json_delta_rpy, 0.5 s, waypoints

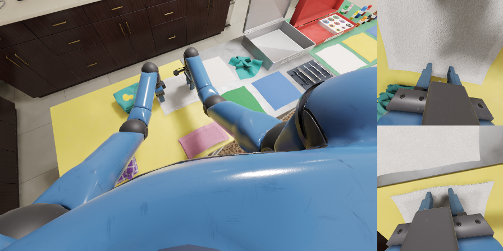R 659 -221 837, 0 0 -100, -99 -16 0, 40. L 627 -15 837, 1 -5 -100, -99 -16 0, 40. Base. Camera 86 -19 1560, 38 -13 -91, -31 -95 0

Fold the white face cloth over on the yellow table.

{"right": {"position": {"x": -1.6, "y": -0.3, "z": -4.4}, "rotation": {"roll": 0.0, "pitch": -0.1, "yaw": 0.0}}, "left": {"position": {"x": -0.3, "y": -0.9, "z": -4.2}}, "base": {"forward": 0.3, "left": 0.3, "turn_left": 0.0}}
